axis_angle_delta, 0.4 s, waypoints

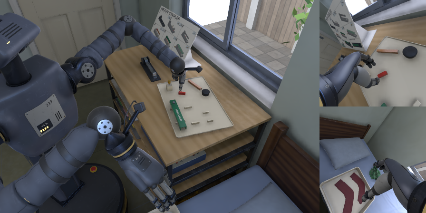R 610 -37 309, 0 0 -100, 100 0 0, 96, tips 15 -12 123, 21 106 124, 4 106 125, -13 107 122, -28 104 102. L 325 638 66, 0 0 -100, 40 -91 0, 40, tips 15 -19 125, 23 -74 126, 6 -74 126, -10 -40 66, -21 -39 60. Base. Camera 806 -273 880, -41 60 -69, 84 54 -3

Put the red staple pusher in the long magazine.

right position: 0.0 0.0 0.0
left position: 0.8 -0.2 -1.2; rotation: 0.03 -0.19 -0.98 2.7; thumb: 0.0 0.0 0.0; index: 0.0 0.0 0.0; middle: 0.0 0.0 0.0; ring: 0.0 0.0 -0.1; little: 0.0 0.0 0.0
base: 0.0 0.0 0.0
